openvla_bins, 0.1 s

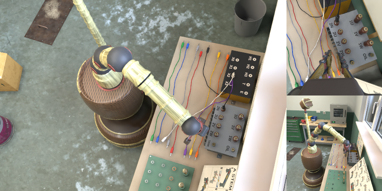R 305 164 1678, 37 13 92, 78 49 -38, 19. Camera 1788, -17 -36 -92

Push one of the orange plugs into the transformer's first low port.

125 141 132 106 112 127 37
